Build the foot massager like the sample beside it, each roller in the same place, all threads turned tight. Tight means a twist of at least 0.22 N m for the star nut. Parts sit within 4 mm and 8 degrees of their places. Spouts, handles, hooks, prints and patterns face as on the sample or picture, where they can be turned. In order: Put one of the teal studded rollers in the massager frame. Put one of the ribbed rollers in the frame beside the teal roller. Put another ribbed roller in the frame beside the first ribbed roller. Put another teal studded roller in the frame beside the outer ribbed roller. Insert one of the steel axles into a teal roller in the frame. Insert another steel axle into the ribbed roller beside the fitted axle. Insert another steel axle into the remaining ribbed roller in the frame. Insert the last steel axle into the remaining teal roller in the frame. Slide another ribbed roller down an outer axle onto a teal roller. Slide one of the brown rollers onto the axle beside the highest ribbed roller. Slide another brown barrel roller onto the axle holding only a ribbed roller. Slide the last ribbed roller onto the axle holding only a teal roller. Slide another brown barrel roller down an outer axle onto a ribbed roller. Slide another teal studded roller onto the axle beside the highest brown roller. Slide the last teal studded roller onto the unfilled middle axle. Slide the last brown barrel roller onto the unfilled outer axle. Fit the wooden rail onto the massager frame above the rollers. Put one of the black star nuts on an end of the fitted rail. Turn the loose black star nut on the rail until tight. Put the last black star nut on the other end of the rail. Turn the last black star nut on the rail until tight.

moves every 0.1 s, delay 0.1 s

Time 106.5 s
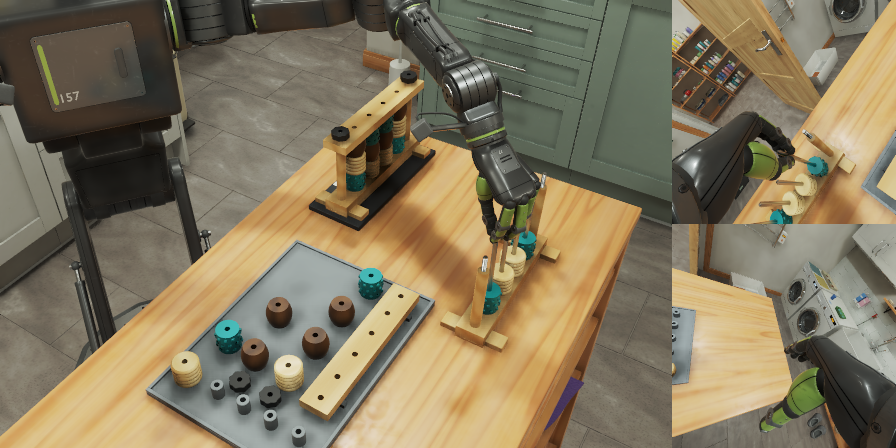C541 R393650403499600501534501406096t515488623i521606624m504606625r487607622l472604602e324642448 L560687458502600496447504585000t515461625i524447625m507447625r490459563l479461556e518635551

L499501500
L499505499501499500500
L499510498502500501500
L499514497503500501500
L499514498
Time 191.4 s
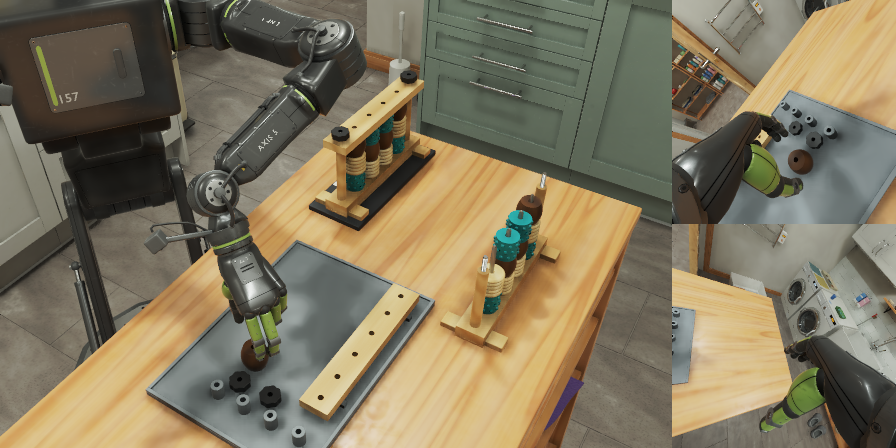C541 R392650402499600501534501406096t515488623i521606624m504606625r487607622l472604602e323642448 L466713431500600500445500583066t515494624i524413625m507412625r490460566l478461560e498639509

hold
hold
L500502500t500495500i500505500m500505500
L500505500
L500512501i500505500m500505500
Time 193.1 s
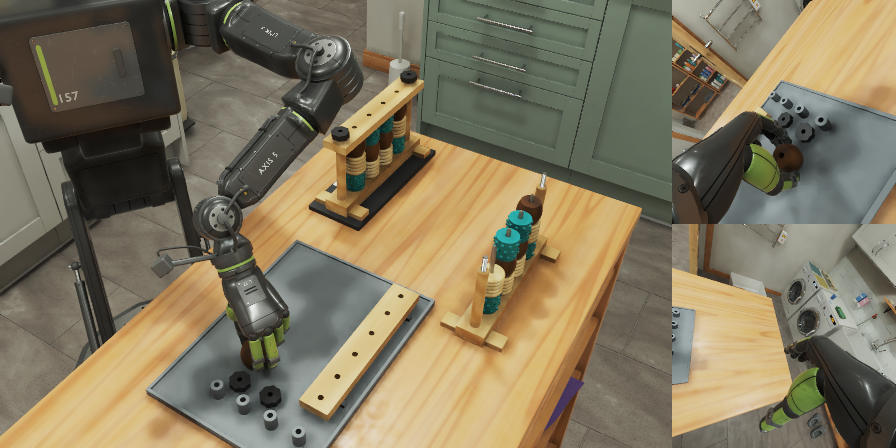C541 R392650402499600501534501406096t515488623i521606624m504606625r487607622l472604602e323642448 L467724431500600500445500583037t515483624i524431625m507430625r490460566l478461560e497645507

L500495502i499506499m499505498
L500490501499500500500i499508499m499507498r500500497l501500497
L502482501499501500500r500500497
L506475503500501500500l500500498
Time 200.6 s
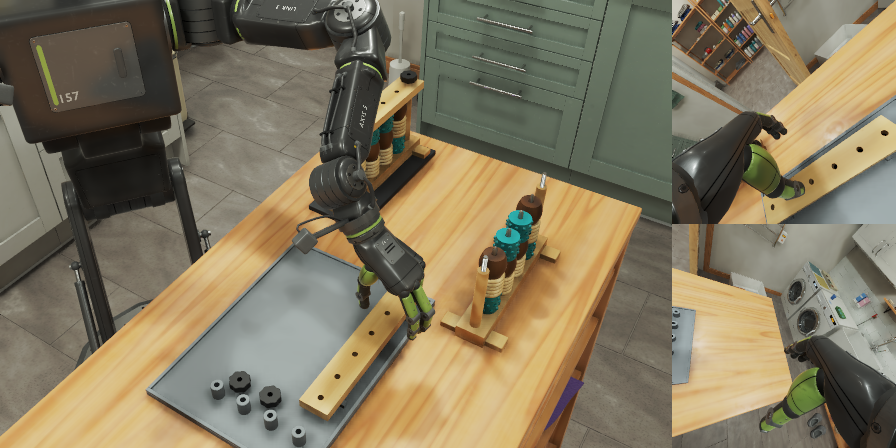C541 R393650402499600501535501406096t515488623i521606624m504606625r487607622l472604602e323642448 L517709435500600500419500559077t515499624i524408625m507407625r490460566l479461559e507635522

L484513503
L491507503
L495502502
hold
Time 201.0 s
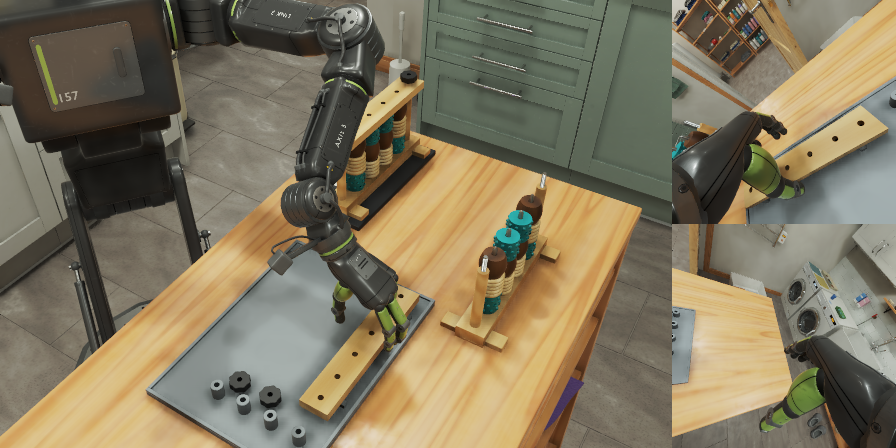C541 R392650402499600501535501406096t515488623i521606624m504606625r487607622l472604602e323642448 L509716435500600500416500555077t515499624i524408625m507407625r490460566l479461559e505637518

hold
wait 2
L500499501
L501499501
hold
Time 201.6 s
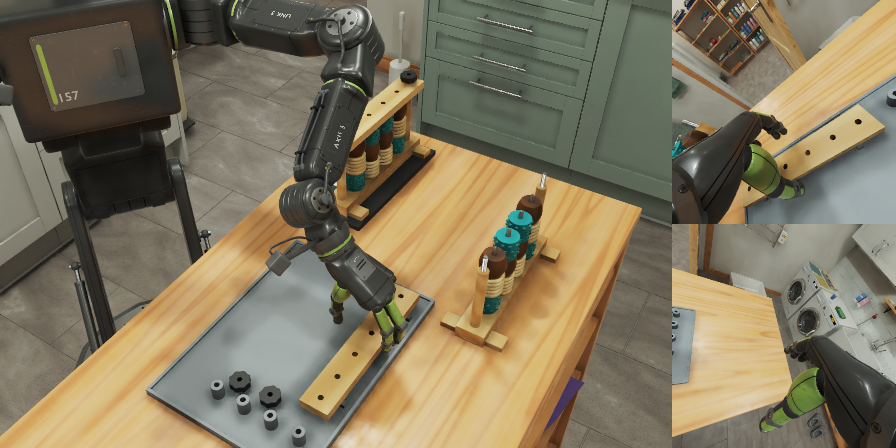C541 R392650402499600501534501406096t515488623i521606624m504606625r487607622l472604602e323642448 L509716435500600500416500555077t515499624i524408625m507407625r490460566l479461559e505637518

hold
hold
L499503502t500495500i500505500m499505500
L499508502500499500500
L500515501i500505500m500505500
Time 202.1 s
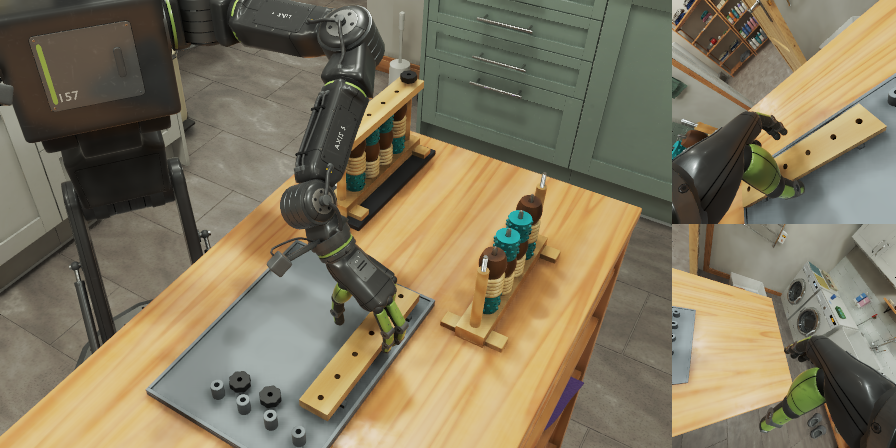C541 R392650402499600501534501406096t515488623i521606624m504606625r487607622l472604602e323642448 L509717435500600500416500555072t515497624i524410625m506410625r490460566l479461559e505638518

L500520501t500496500i500505500m500505500
L499517501t500496500i500505500m500505500
L499511501t500496500i500505500m500505500
L499504501t500496500i500505500m500505500
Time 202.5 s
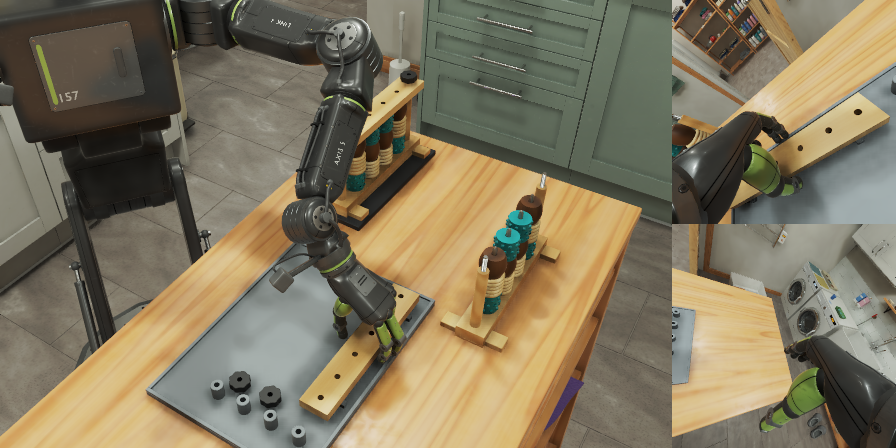C541 R393650402499600501534501406096t515488623i521606624m504606625r487607622l472604602e323642448 L509725435500600500416500554060t515492624i523417625m506416625r490460566l479461559e505642517

Lt500496500i500505500m500505500
Lt500496500i500505500m500505500
Lt500496500i500505500m500505500
Lt500496500i500505500m500505500
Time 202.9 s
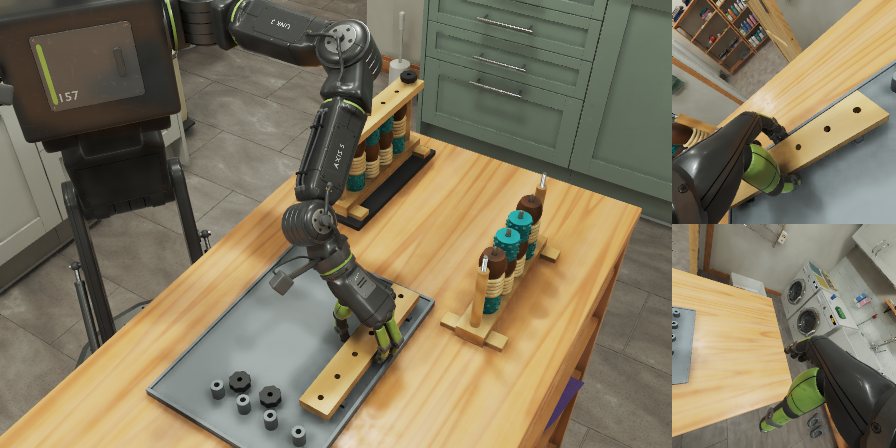C541 R392650403499600501535501406096t515488623i521606624m504606625r487607622l472604602e323642448 L509726435500600500416500554050t515487624i523423625m506422626r490460566l479461559e504643517

Lt500501500i500501500m500505500
Lt500494499i500502499m500502499
L499499501500499500500t501484498i500506499m500505498r500499498l500500498
Lt501476496i499510498m500509497r500500497
L499498501500500500500t501477496i499511498m500510497r500500497l501500497
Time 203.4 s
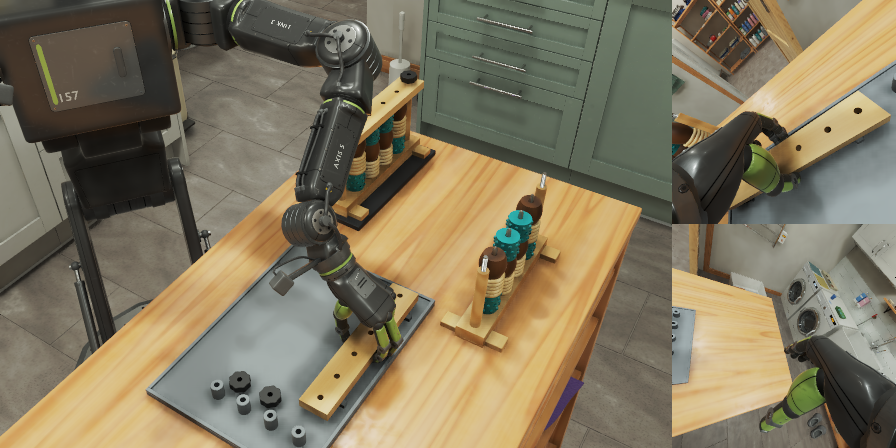C541 R392650402499600501534501406096t515488623i521606624m504606625r487607622l472604602e323642448 L509726435500600500415500553045t515485624i524425625m506425625r490459564l478461558e504643516

L500495501500501500500t501476496i499513498m500512497r500500497e499495500
L500489501r500500497l501499498
L501481502r500500497l501499498
L505474504t502476495r500500497l500500498
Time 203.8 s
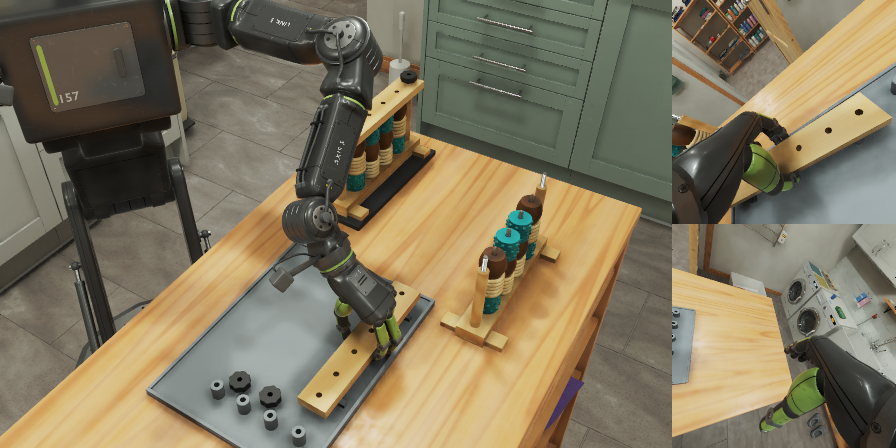C541 R393650402499600501534501406096t515488623i521606624m504606625r487607622l472604602e323642448 L509723435500600500416500554045t515485624i524426625m507425625r490460561l479460555e504641517

L511468508l500500498
L518464512r500499497l500500498
L525461515e511483523
L529460517t503476495l500499498e511484526
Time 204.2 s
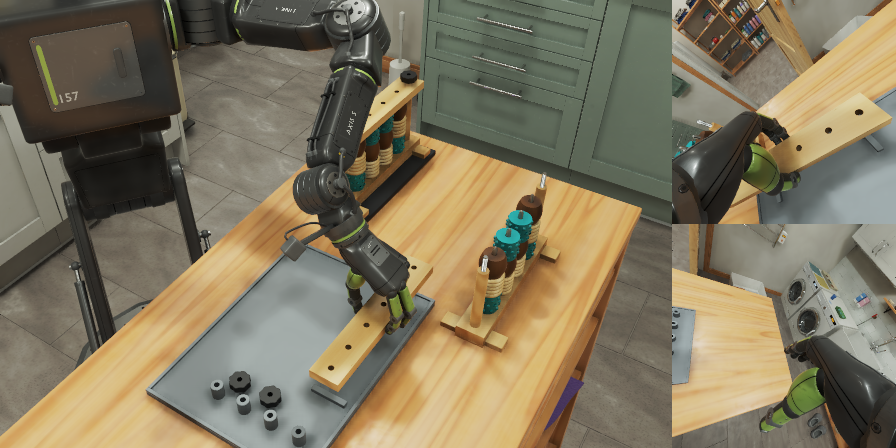C541 R392650402499600501535501406096t515488623i521606624m504606625r487607622l472604602e323642448 L515710439500600500416500554045t515485624i524426625m507425625r491459558l479460553e508636523

L531461519e510486526
L532463520r499499499e509488526
L533464520
L534466521
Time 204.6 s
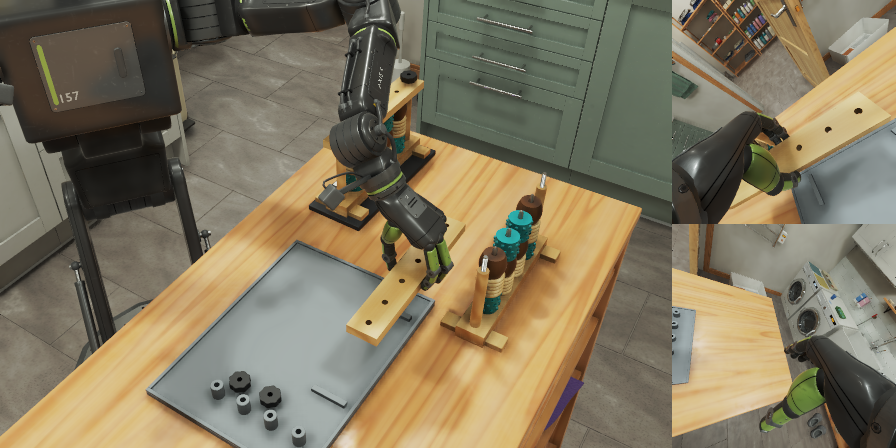C541 R393650403499600501534501406096t515488623i521606624m504606625r487607622l472604602e323642448 L529694447500600500416500554045t516485624i524425625m507425625r490458556l478459551e513629535

L536469522
L538470523
L539473523
L540477524e503499516
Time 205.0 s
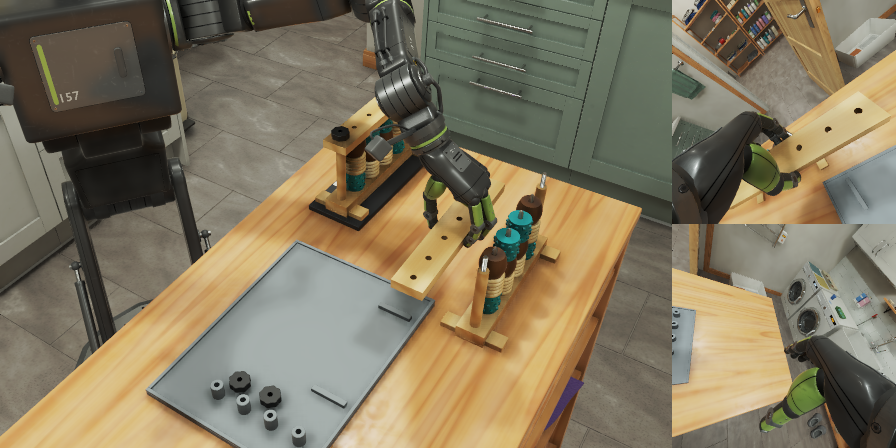C541 R393650403499600501534501406096t515488623i521606624m504606625r487607622l472604602e323642448 L545682456499600500416500554045t516485624i524425625m507425625r490458556l478459551e516628546

L541483525e502499514
L541488525
L537497523
L531506519
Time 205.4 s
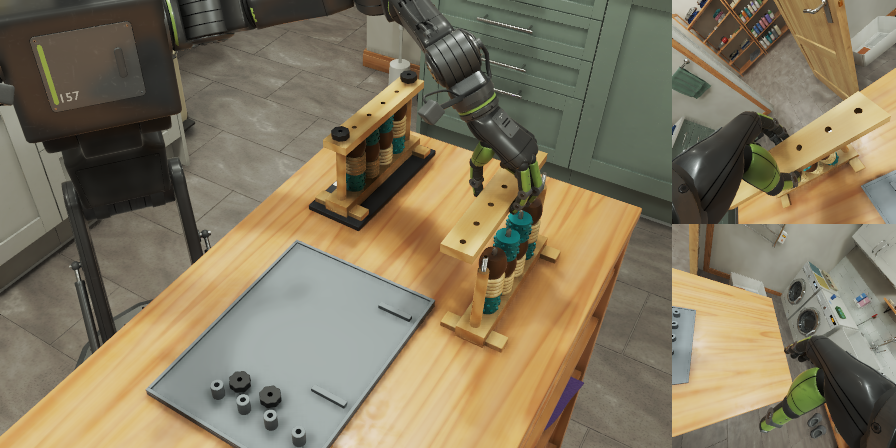C541 R393650403499600501534501406096t515488623i521606624m504606625r487607622l472604602e323642448 L563676467499600500416499554045t516485624i524425625m507425625r490458556l478459551e517629553

L521512513
L512514508
L504511503
L499507502
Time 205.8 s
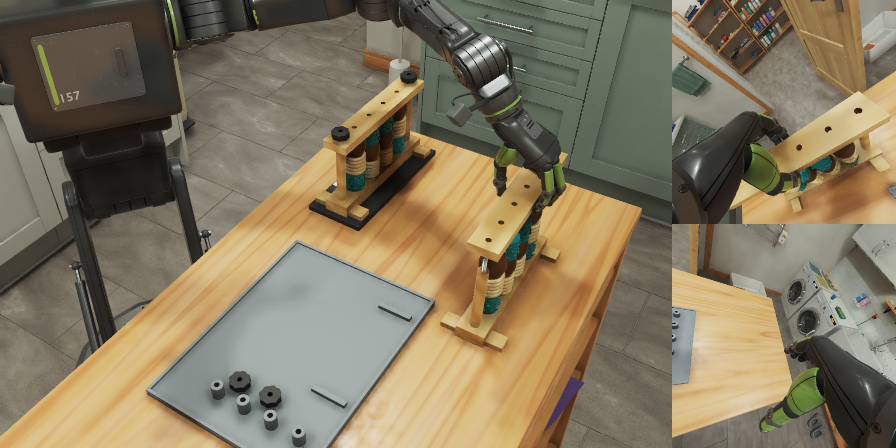C541 R393650403499600501534501406096t515488623i521606624m504606625r487607622l472604602e323642448 L572682472499600500416499554045t516485624i524425625m507425625r490458556l478459551e518632555

L497503501
L498500501
hold
hold
hold
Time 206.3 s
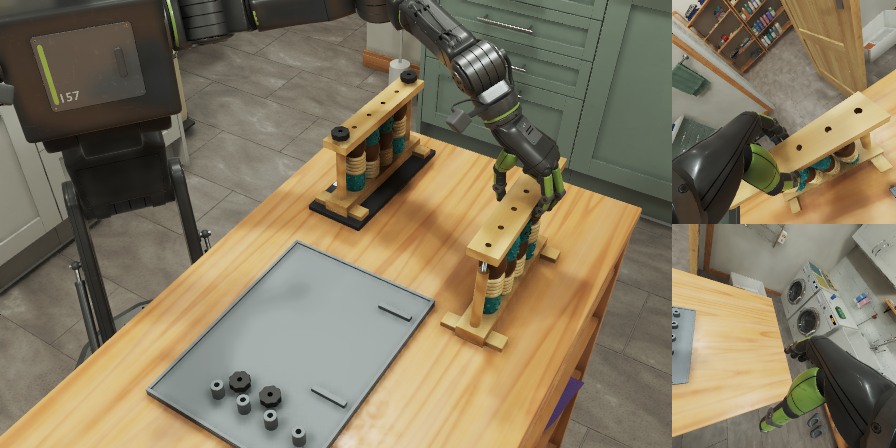C541 R393650403499600501534501406096t515488623i521606624m504606625r487607622l472604602e323642448 L572684472500600500416500554045t516485624i524425625m507425625r490458556l478459551e518633555

hold
L497497501
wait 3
L498499501
L498500501499500501500
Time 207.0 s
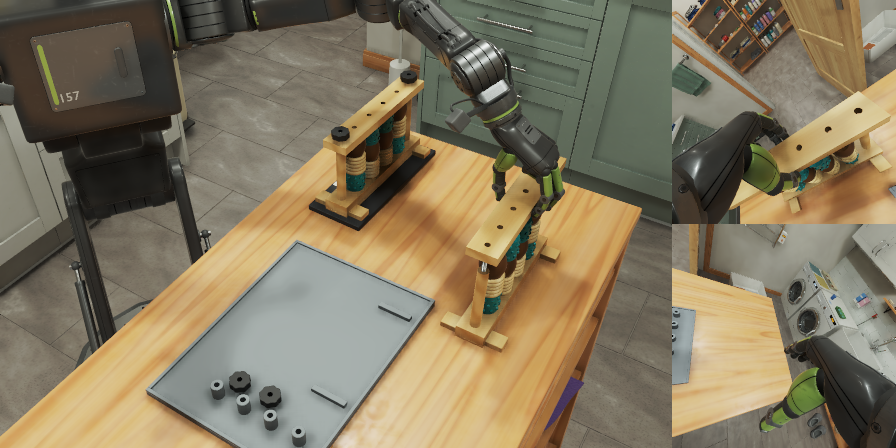C541 R393650403499600501534501406096t515488623i521606624m504606625r487607622l472604602e323642448 L571684472500600500416500554045t516485624i524425625m507425625r490458556l478459551e518633555

L499500502
L499500502
hold
hold
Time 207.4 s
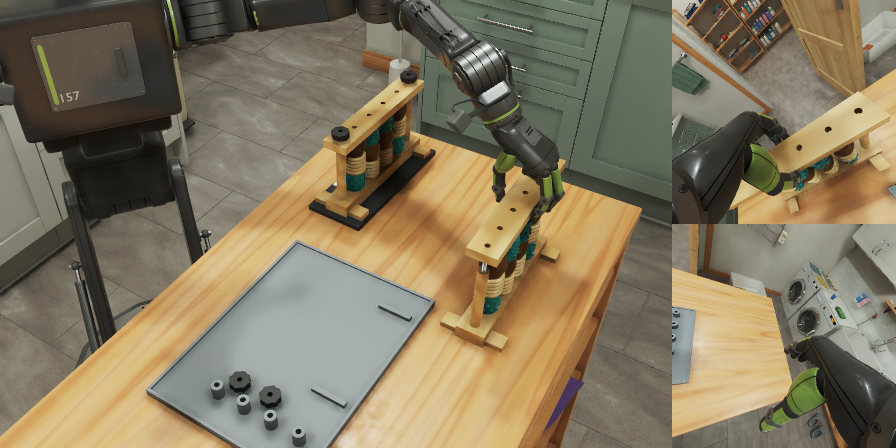C541 R393650403499600501534501406096t515488623i521606624m504606625r487607622l472604602e323642448 L571685472499600499416499554045t516485624i524425625m507425625r490458556l478459551e518634556

hold
L498499501
L498500501
L498503501
L498504500
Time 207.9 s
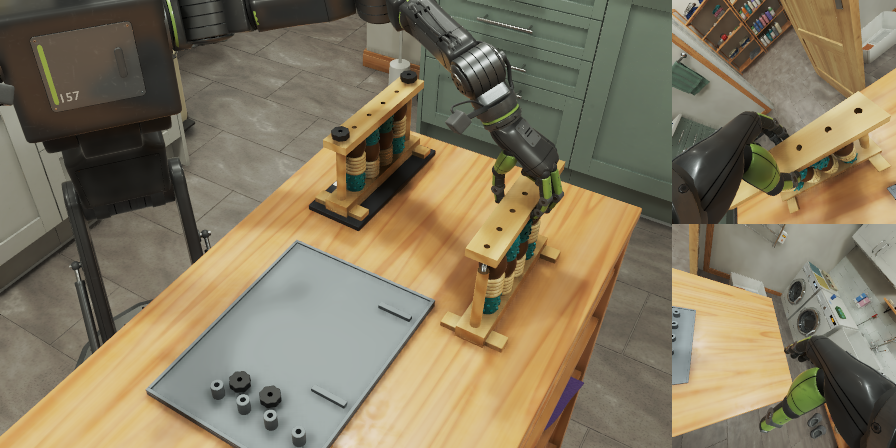C541 R393650403499600501534501406096t515488623i521606624m504606625r487607622l472604602e323642448 L571685472499600499416499554045t516485624i524425625m507425625r490458556l478459551e518634556

L499503501
L499501501
L498500501
hold
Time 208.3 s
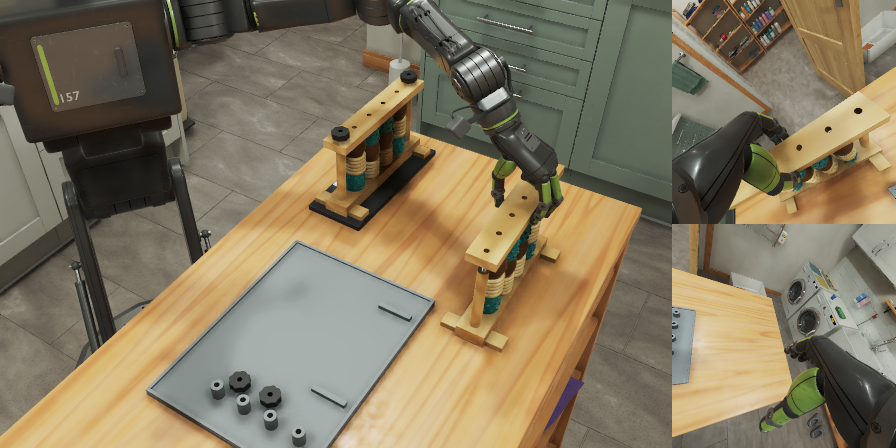C541 R393650403499600501534501406096t515488623i521606624m504606625r487607622l472604602e323642448 L571687472499600499416499554045t516485624i524425625m507425625r490458556l478459551e518634556

hold
hold
L499500501
L499502501
L498505501
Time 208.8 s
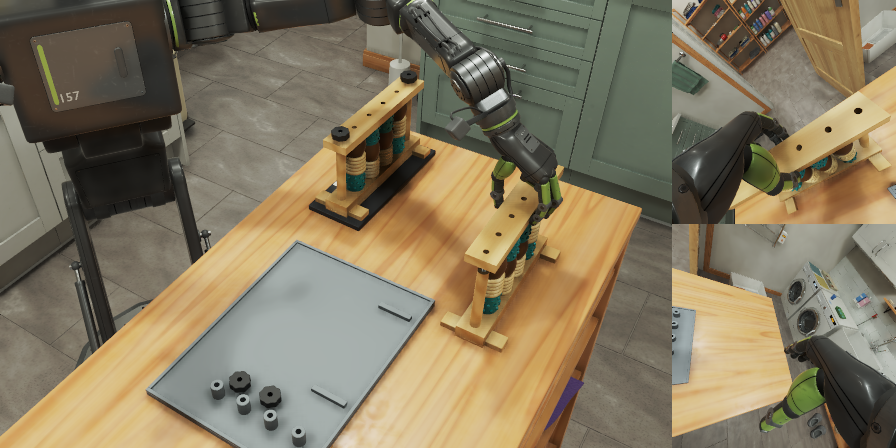C541 R393650403499600501534501406096t515488623i521606624m504606625r487607622l472604602e323642448 L571688472499600499416499554045t516485624i524425625m507425625r490458556l478459551e518635556

L498506501
L498507501e500500496
L498506501e500499495
L498505500
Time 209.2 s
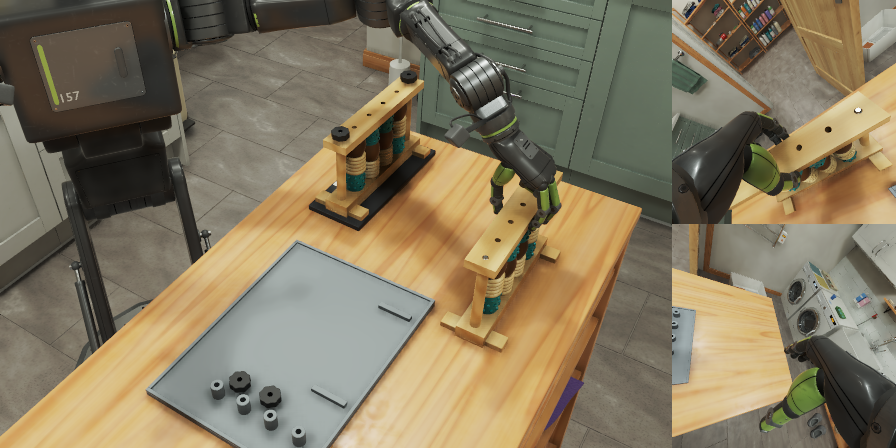C541 R393650403499600501534501406096t515488623i521606624m504606625r487607622l472604602e323642448 L571691472499600499416499554045t516485624i524425625m507425625r490458556l478459551e519635556

L498503500
L499501501500499500500
hold
hold
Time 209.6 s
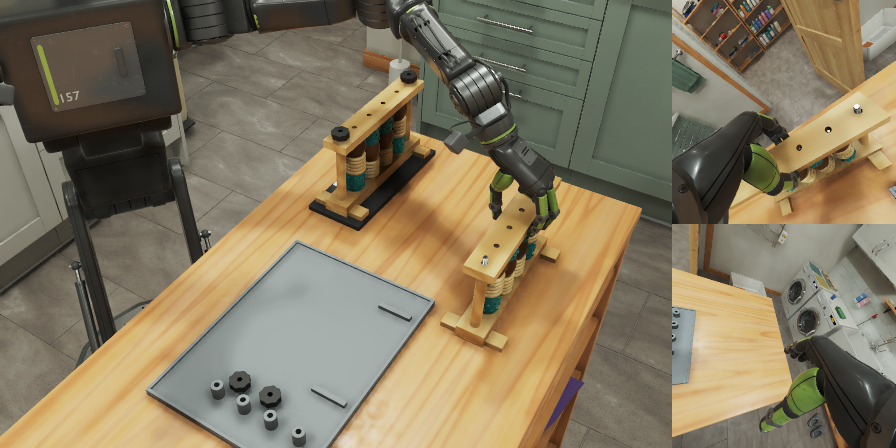C541 R393650403499600501534501406096t515488623i521606624m504606625r487607622l472604602e323642448 L571694472499600499416499554045t516485624i524425625m507425625r490458556l478459551e518635555

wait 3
L499499502
hold
hold
L498499501
hold
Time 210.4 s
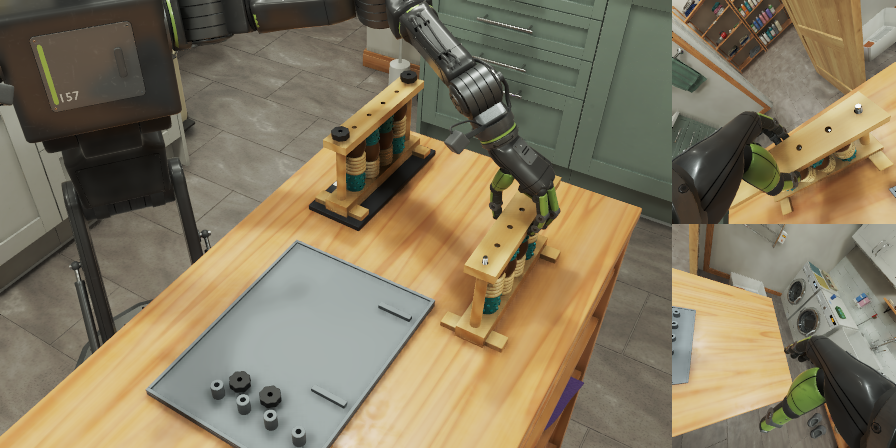C541 R393650403499600501534501406096t515488623i521606624m504606625r487607622l472604602e323642448 L571694472499600499416499553045t516485624i524425625m506425625r490458556l478459551e519636555

Lt501488498i499506499m499506499
Lt501500500i500501500m500501500
Lt500502500i500498500m500498500
Lt500504500i500496500m500496500
L499496501t500508500i500489500m500489500r500501502l500501502
L499492500l501503503
L497486500t499503500m500494500r500501506l500501505
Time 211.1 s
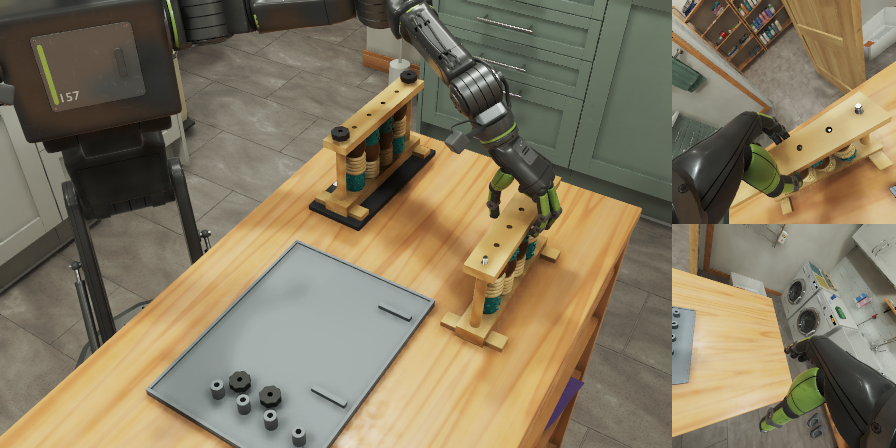C541 R393650403499600501534501406096t515488623i521606624m504606625r487607622l472604602e323642448 L572693472498600499416499553060t516492625i524417626m507417626r490459557l478460552e519636555

L496479499t499499500r500501504l500501503
L490475496l500500502
L479475489r500500502l501500502
L467481483500498500500r500500502
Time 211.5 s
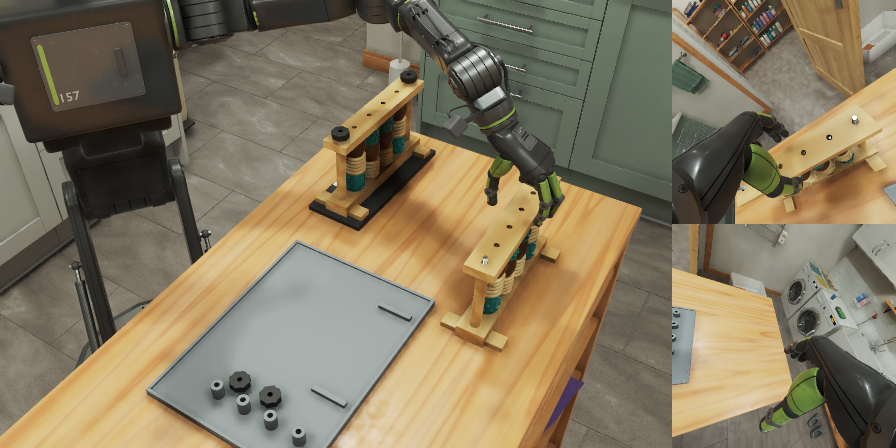C541 R393650403499600501534501406096t515488623i521606624m504606625r487607622l472604602e323642448 L569685471499600499416499553064t515493625i524414625m507414626r490460562l478461556e518634555

L458488477500497500500i499500500r500500502l501500502e495486485
L452494474500496500500r500500502l500500502
L451499473501494500500r500500502
L451505473500494500500r500500502
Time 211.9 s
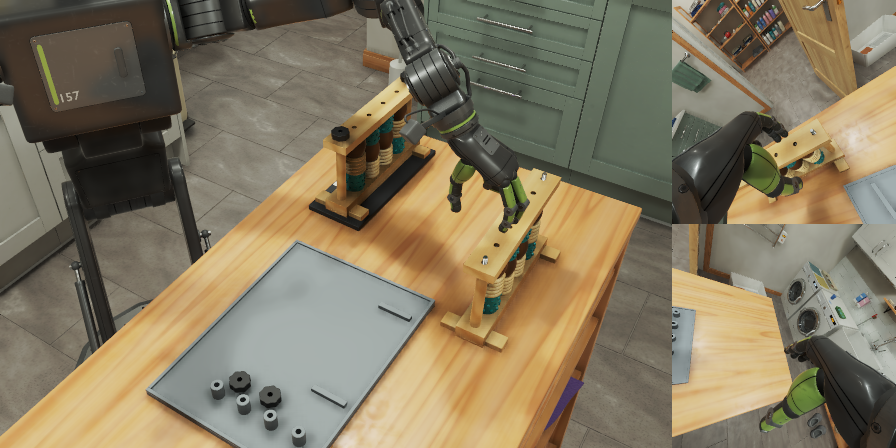C541 R393650402499600501534501406096t515488623i521606624m504606625r487607622l472604602e323642448 L551681460499600499413499549064t515493625i523414625m507414626r490460565l479461559e517629550

L452508474500494500500
L452511475500494500500e487493465
L452512474500494500500
L453514474500494500500
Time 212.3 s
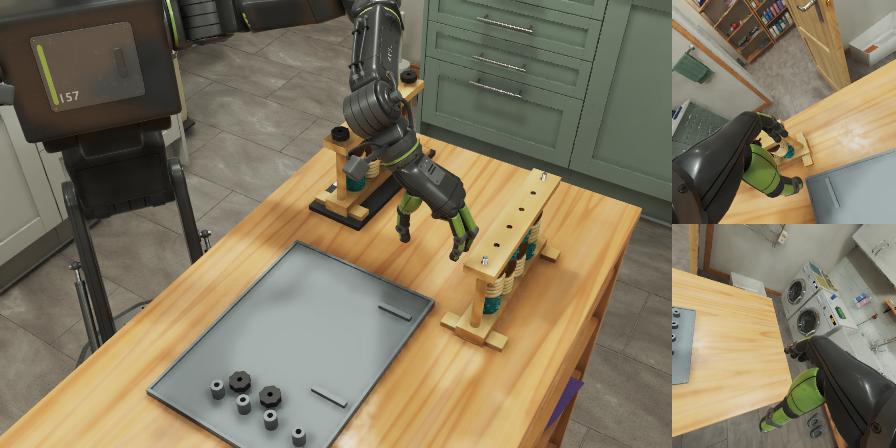C541 R393650403499600501535501406096t515488623i521606624m504606625r487607622l472604602e323642448 L531685448499600499409500541064t515493625i523414625m507414626r490460566l478461559e513626538

L454516474500494500500
L454518475500494500500e476503458
L454519475500494500500e473505458
L455520476500493500500e471510459
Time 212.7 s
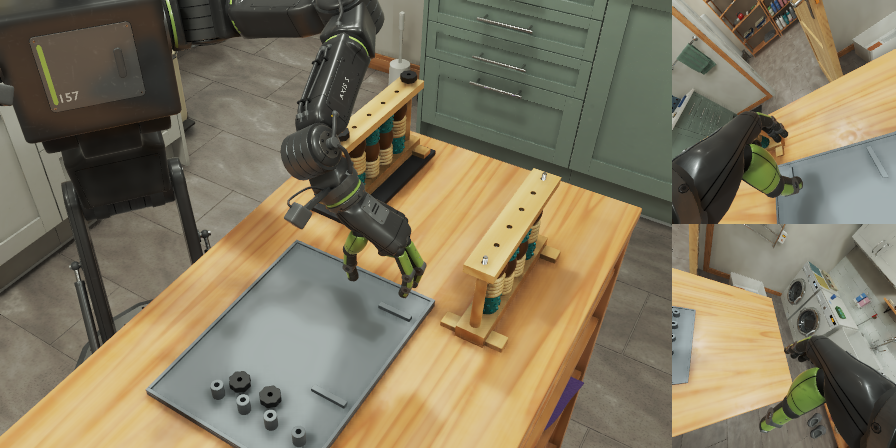C541 R393650402499600501534501406096t515488623i521606624m504606625r487607622l472604602e323642448 L510694435499600500405500531064t515493625i523414625m507414626r490460566l478461559e502627517

L456522476500494500500e468514459
L457523476500494500500e465517461
L457524477500494500500e463520464
L459525478500495500500e461524466
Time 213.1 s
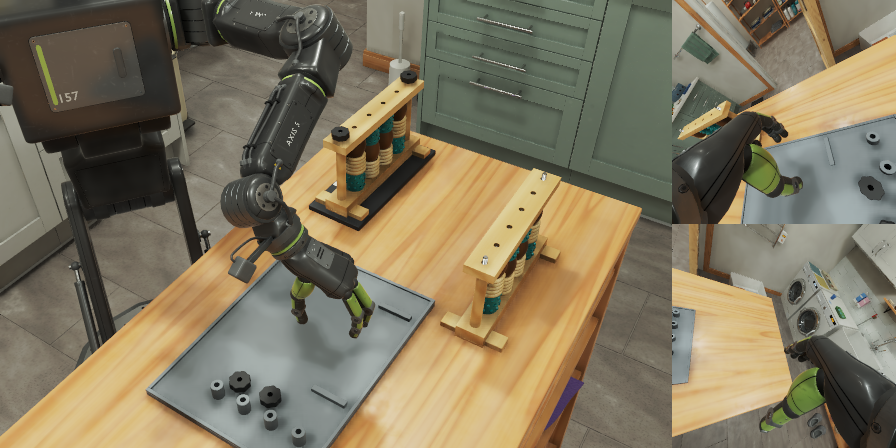C541 R392650402499600501534501406096t515488623i521606624m504606625r487607622l472604602e323642448 L494703425499600500403499523064t515493625i523414625m507414626r490460566l478461559e492631505

L461525479500496500500e460525471
L466523482e462523476
L472518485499499500500
L481513490499499500500
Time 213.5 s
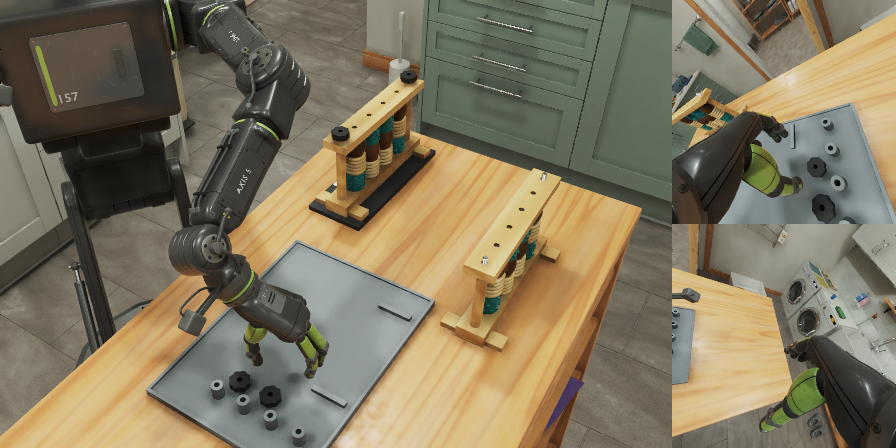C541 R392650402499600501534501406096t515488623i521606624m504606625r487607622l472604602e323642448 L478714416499600500402499518064t515493625i523414625m507414626r490460566l478461559e476640492

L488509494
L494505498
hold
hold
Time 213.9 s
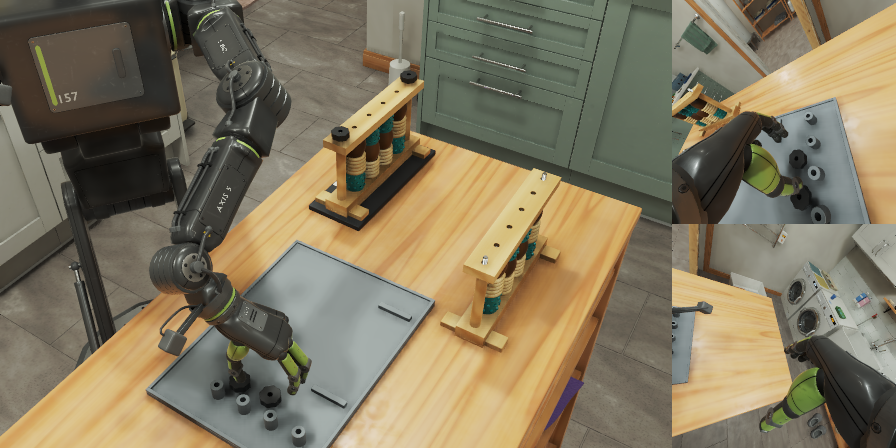C541 R392650402499600501534501406096t515488623i521606624m504606625r487607622l472604602e323642448 L473718413499600500402499517064t515493625i523414625m507414626r490460566l478461559e469645489

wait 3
L502498502
L503498502
hold
hold
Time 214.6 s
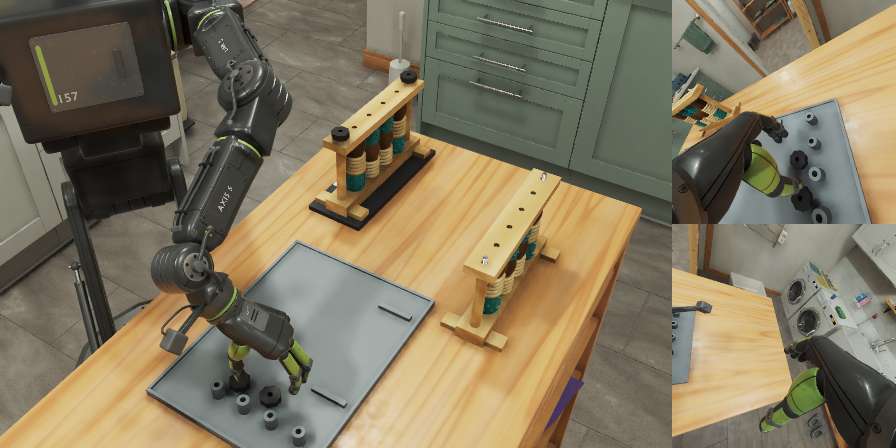C541 R392650402499600501534501406096t515488623i521606624m504606625r487607622l472604602e323642448 L474718413499600500402499517064t515493625i523414625m507414626r490460566l478461559e469645489

hold
L500503502t500496500i500505500m500505500
L500508501500500499500
L500515501t500496500i500505500m500505500
L500519502t500496500i500505500m500505500
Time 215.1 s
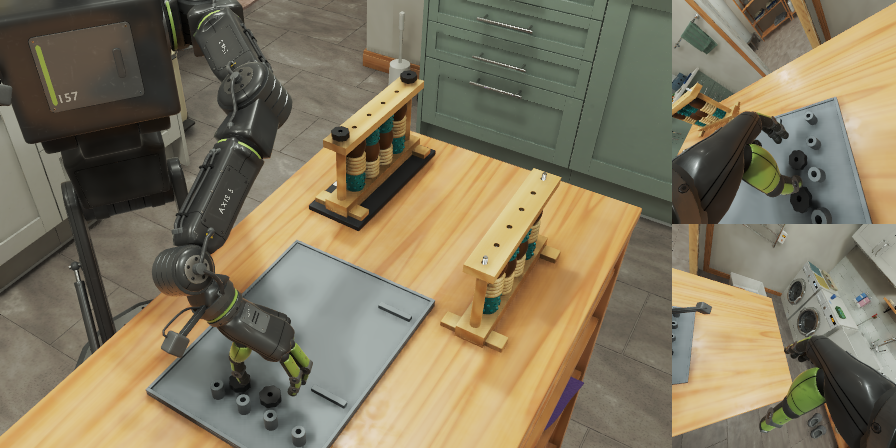C541 R392650402499600501534501406096t515488623i521606624m504606625r487607622l472604602e323642448 L474720413500600500402500517056t515489625i523418625m507418626r490460566l478461559e468648489

L500517502t500496500
L500511502t500496500
Lm500502500
Lt500493499i500504500m500504499r500500498l501500499
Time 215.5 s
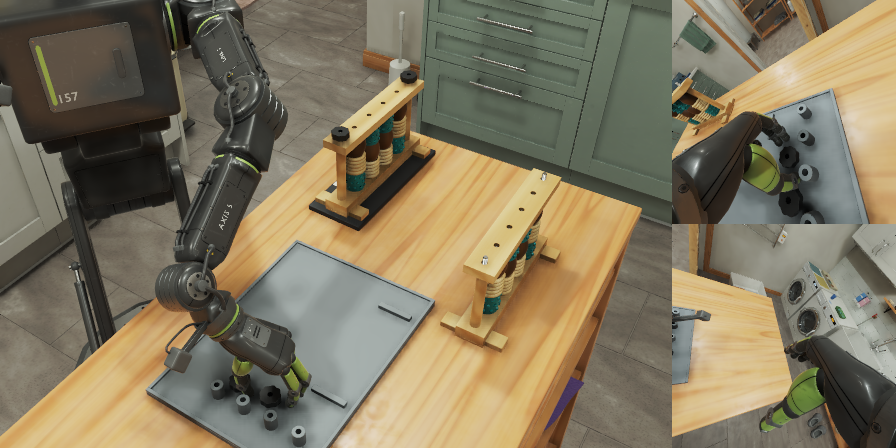C541 R392650402499600501534501406096t515488623i521606624m504606625r487607622l472604602e323642448 L474727413500600500402500517048t515485625i523422625m507422626r490460566l478461559e467651488

Lt500499500i500501500m500500499r500499500l501500500
Lm500499500r500500501
Lt500496500i500505500m500504500r500500501l500500501
Lt500495500m500504500
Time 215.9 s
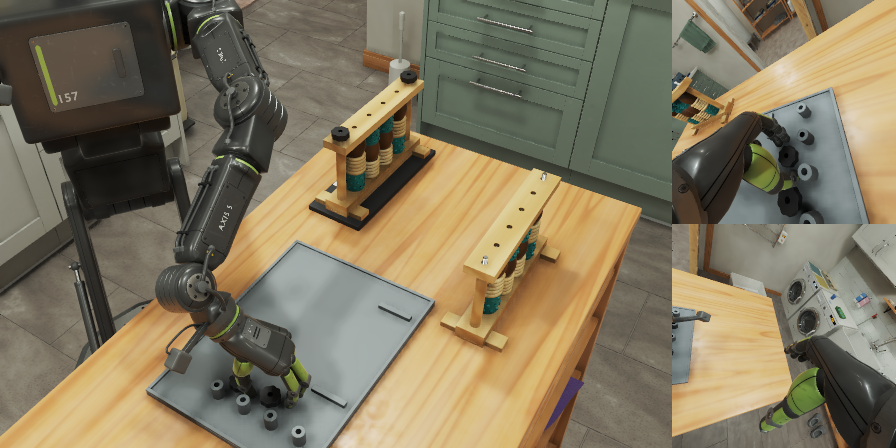C541 R392650402499600501534501406096t515488623i521606624m504606625r487607622l472604602e323642448 L474727413500600500402500517044t515483624i523424625m507423625r490460566l479461559e467651488

L500499501500499500500m500505500
Lt500496500i500505500m500504500
Lt500496500i501505500m500504500
Lt500496500i500505500m500505500
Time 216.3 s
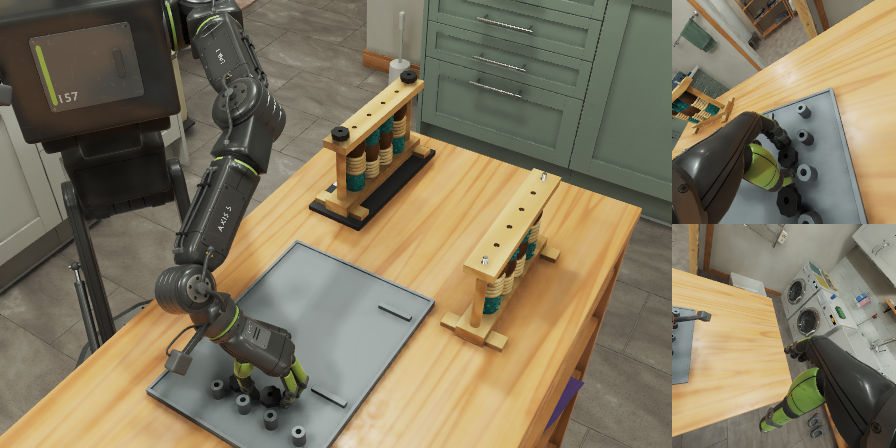C541 R392650402499600501534501406096t515488623i521606624m504606625r487607622l472604602e323642448 L474727413500600500401500516030t515476624i524432626m507431625r490460566l479461560e466652488

Lt500501500i500501500m500505500
Lt500499500i500502500m499500500
L501498502500501500500t500492498i500504499m500501499r500500499l500500499
L501495502t501485497i499507498m500503498r500500497l500500497
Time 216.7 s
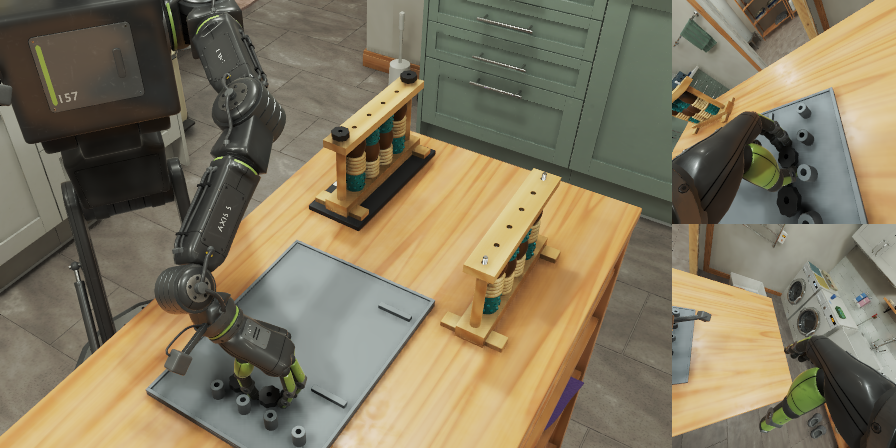C541 R392650402499600501534501406096t515488623i521606624m504606625r487607622l472604602e323642448 L474727413500600500401500517029t515477625i524433626m506432625r490460566l479461560e466652488

L501490502t501489498i499505499l501500497
L503482504t501489498i499506499m500505499r500500497
L507475507t502489497i499507498r500500497l501499497
L515470512499499500500e519475508
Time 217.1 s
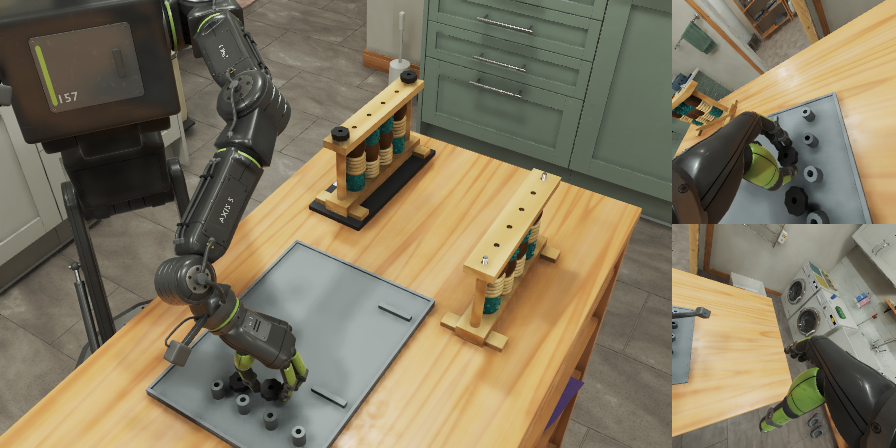C541 R392650402499600501534501406096t515488623i521606624m504606625r487607622l472604602e323642448 L474722414500600500402500517027t515474624i524433626m506432625r490460563l479461557e468649489

L524468519500497500500m500505498r500500497l500500498e526472514
L532468524500496500500t501488497i499507498r500500497l500500498
L536469527500494501500l500500498
L539471529500492501500t501486497r500499498l500499498
